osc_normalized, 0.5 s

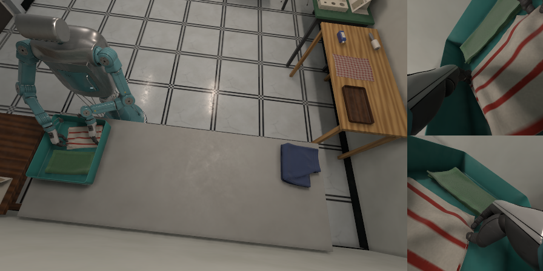R 502 -108 822, -4 21 -98, 99 15 -1, 4, tips 16 33 123, 16 61 125, 6 43 72. L 422 110 822, -5 14 -99, -99 -17 3, 2, tips 31 -94 88, 15 -116 119, 3 -107 125. Base. Camera 905 859 2195, -39 2 -92, -9 99 6

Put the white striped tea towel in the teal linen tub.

[0.021, 0.002, 0.003, -0.012, -0.015, 0.001, 0.52, -0.001, -0.045, 0.004, 0.001, 0.043, -0.002, 0.000, -0.002, 0.007, 0.000, 0.000, 0.000, 0.000, 0.000, 0.000, 1.00, 0.001, 0.000, -0.003, 0.000, 0.000, 0.000, 0.000, 0.000, 0.000, 0.000, 0.000, 0.000]
